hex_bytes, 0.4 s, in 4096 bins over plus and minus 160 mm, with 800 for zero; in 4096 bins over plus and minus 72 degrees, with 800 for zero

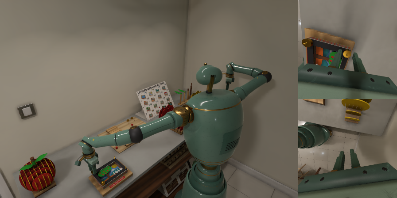R 713 663 1544, 0 100 0, 37 0 93, 18. L -369 876 809, 0 100 0, -74 0 68, 34. Base. Camera 952, -1 44 90, 100 2 0

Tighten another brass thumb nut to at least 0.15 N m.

800800800800800800D5280080680280380728BB01800800800
